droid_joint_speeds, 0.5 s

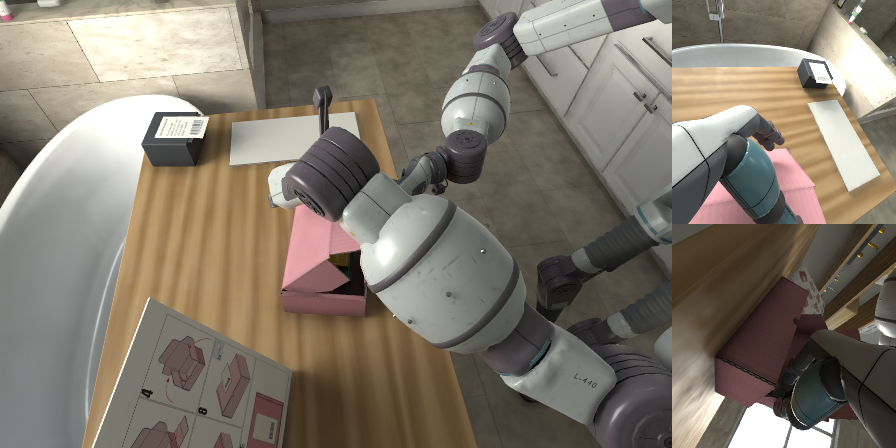R joints 50 45 -60 120 -38 -47 -1, 722 -123 105, 93 -37 -7, 38 93 4, 0, tips 22 44 153, 31 61 154, 6 64 152. L joints 77 19 -43 85 70 -84 58, 765 -83 191, -47 -59 -66, -87 18 46, 119, tips 21 18 150, 30 -124 155, 6 -125 155. Torso joints 496. Base. Camera 798 406 723, -7 -59 -81, -99 14 -2

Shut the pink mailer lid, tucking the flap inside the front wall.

[0.00, 0.00, 0.00, 0.00, 0.00, 0.00, 0.00, 1.00, 0.000, 0.000, 0.002, -0.001, 0.002, 0.002, 0.000, 0.003, 0.002, -0.05, 0.06, 0.03, 0.16, -0.08, 0.11, -0.02, 0.05, 0.000, 0.000, 0.000, 0.000, 0.015, 0.000, 0.000, 0.013, 0.000, 0.000, 0.000, 0.000, 0.000]
